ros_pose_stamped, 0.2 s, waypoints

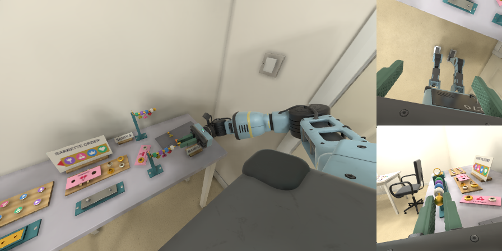R 466 -236 955, 12 99 2, 99 -12 1, 14. L 332 155 1240, 0 0 -100, 0 -100 0, 110. Base. Head -37 40. Camera 168 -51 1350, 61 -45 -65, -60 -80 0
right_pose: {position: {x: 0.4661, y: -0.2364, z: 0.9550}, orientation: {x: -0.521, y: -0.468, z: -0.538, w: 0.470}}
right_gripper: {position: 0.0138}
left_pose: {position: {x: 0.3316, y: 0.1548, z: 1.2405}, orientation: {x: 1.000, y: 0.001, z: 0.000, w: 0.001}}
left_gripper: {position: 0.1100}
base: {forward: 0.0000, left: 0.0000, turn_left: 0.000}
head: {pan: -0.640, tilt: 0.707}

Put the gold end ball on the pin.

right_pose: {position: {x: 0.4661, y: -0.2267, z: 0.9534}, orientation: {x: -0.522, y: -0.470, z: -0.537, w: 0.467}}
right_gripper: {position: 0.0000}
left_pose: {position: {x: 0.3316, y: 0.1549, z: 1.2405}, orientation: {x: 1.000, y: 0.001, z: 0.000, w: 0.001}}
base: {forward: -0.0001, left: 0.0004, turn_left: 0.000}
head: {pan: -0.637, tilt: 0.705}
